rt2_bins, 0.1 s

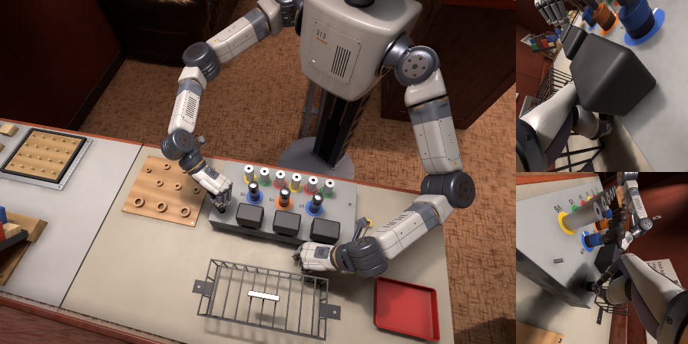R 658 23 93, 40 33 -86, -51 86 9, 0, tips 15 38 124, 16 55 126, 6 43 70, -10 41 63, -22 39 57. L 588 323 12, 18 7 -98, -35 94 0, 35, tips 15 -22 124, 24 -72 125, 6 -72 125, -10 -40 66, -21 -39 60. Base. Camera 775 334 854, -32 -35 -88, -69 73 -4

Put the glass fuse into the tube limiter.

0 128 128 128 128 128 128 255 128 128 128 128 128 128 128 128 128 128 128 128 128 128 128 128 128 128 128 128 128 163 128 128 128 128 128 128 128 128 128 128 128 128 128 128 128 128 128 128
